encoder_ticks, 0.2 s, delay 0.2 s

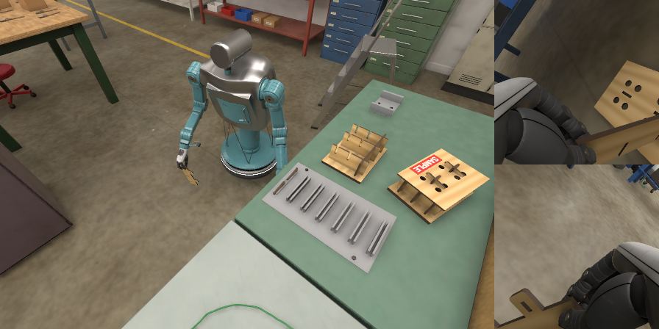R joints 5 17 -10 109 0 -49 20, 472 -242 385, 0 0 -100, 100 0 0, 0, tips 15 39 124, 22 54 125, 3 55 125. L joints 8 4 22 56 -45 -37 95, 247 468 197, -14 2 -99, -16 -99 1, 0, tips 15 -38 125, 21 -53 126, 4 -53 124. Torso joints 21. Base. Camera 1211 645 1587, -58 -32 -74, -46 89 -2
2108,2238,1932,3291,2045,1489,2272,0,15,39,124,22,54,125,3,55,125,2142,2091,2301,2686,1532,1630,3134,0,15,-38,125,21,-53,126,4,-53,124,21,0,0,2048

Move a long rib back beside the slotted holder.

2107,2238,1933,3292,2046,1489,2272,0,20,64,113,20,34,116,4,45,121,2141,2092,2301,2688,1540,1630,3127,0,17,-76,105,18,-26,111,5,-47,122,21,-8,-35,2048
